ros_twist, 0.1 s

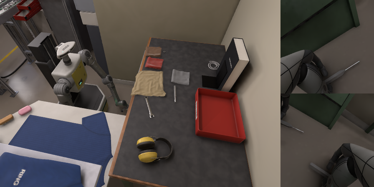R 486 -164 5, 1 5 -100, 98 -22 0, 12, tips 16 31 122, 18 71 123, 7 47 80, -11 44 71. L 600 47 4, 0 -5 -100, -100 -7 0, 12, tips 16 -30 122, 18 -71 124, 7 -47 80, -11 -44 71. Base. Camera 924 -1001 1820, -12 61 -78, 98 18 -1

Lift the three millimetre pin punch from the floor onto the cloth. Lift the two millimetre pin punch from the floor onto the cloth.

right_twist: {linear: {x: 0.000, y: 0.000, z: 0.000}, angular: {x: 0.00, y: 0.00, z: 0.00}}
right_gripper: {position: 0.011}
right_thumb: {thumb_x: 0.000, thumb_y: 0.000, thumb_z: 0.000}
right_index: {index_x: 0.001, index_y: -0.014, index_z: 0.003}
right_middle: {middle_x: 0.000, middle_y: 0.000, middle_z: 0.000}
right_ring: {ring_x: 0.000, ring_y: 0.000, ring_z: 0.000}
left_twist: {linear: {x: 0.000, y: 0.000, z: 0.000}, angular: {x: 0.00, y: 0.00, z: 0.00}}
left_gripper: {position: 0.011}
left_thumb: {thumb_x: 0.002, thumb_y: -0.019, thumb_z: 0.000}
left_index: {index_x: 0.003, index_y: 0.014, index_z: -0.002}
left_middle: {middle_x: 0.000, middle_y: 0.000, middle_z: 0.000}
left_ring: {ring_x: 0.000, ring_y: 0.000, ring_z: 0.000}
cmd_vel: {linear: {x: 0.000, y: 0.000}, angular: {z: 0.00}}
